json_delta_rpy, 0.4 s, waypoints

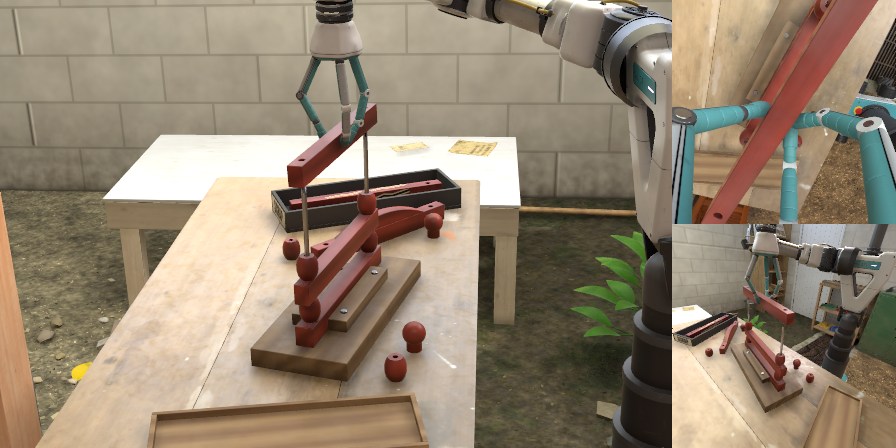R 513 -232 1054, 0 0 -100, -94 34 0, 16, tips 0 -22 198, 3 10 195, -4 10 195. Base. Camera 494 1457 1612, 2 -92 -39, -100 0 -4

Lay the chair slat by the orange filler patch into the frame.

{"arm": {"position": {"x": 0.5, "y": -0.2, "z": -12.7}, "grip": 0.23, "thumb": {"thumb_x": 0.0, "thumb_y": 41.0, "thumb_z": -16.9}, "index": {"index_x": -25.0, "index_y": -33.0, "index_z": -19.0}, "middle": {"middle_x": 25.0, "middle_y": -31.0, "middle_z": -18.0}}}
